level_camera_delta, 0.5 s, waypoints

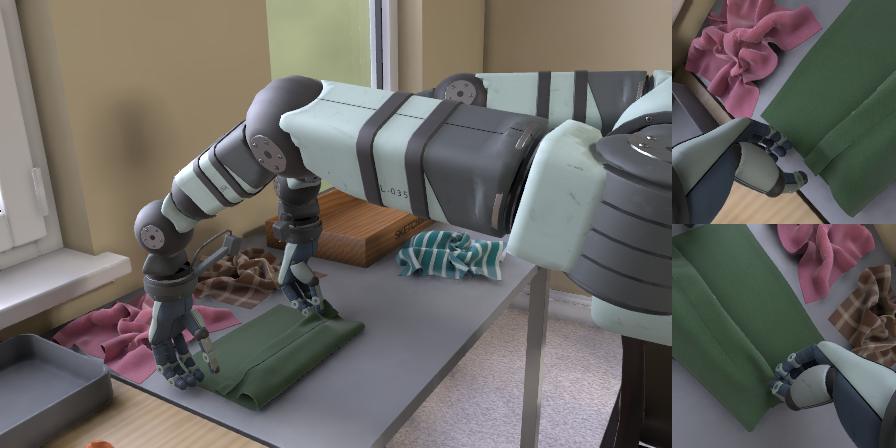R -48 450 892, 52 78 -34, -65 62 44, 0, tips 13 36 102, 19 46 105, 4 44 104, -10 41 102. L -195 449 727, 48 81 -34, 67 -58 -46, 32, tips 12 -17 105, 18 -62 106, 3 -62 105, -11 -63 102. Base. Camera 1223, -1 33 94, 100 4 0

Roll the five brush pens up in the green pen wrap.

R501500500500500500501t502516492i498489495m499497498r500500500 L491481481513500518507t500505500i500495500m500495500r500496500 B500500500
